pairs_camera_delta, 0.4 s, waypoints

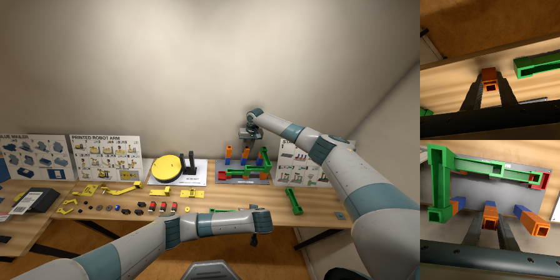R 231 66 894, 0 72 69, -100 -2 3, 31. L 198 384 743, 5 37 93, -99 -9 9, 31. Base. Camera 813, 0 -72 -69

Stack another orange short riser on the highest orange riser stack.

R: position x=+0 y=+1 z=+1 rotation rx=-0.2 ry=-0.2 rz=+0.2 grip=+14 | L: position x=+0 y=+0 z=+0 rotation rx=+0.0 ry=+0.1 rz=-0.3 grip=-31 | base forward=+0 left=+0 turn_left=+0.0
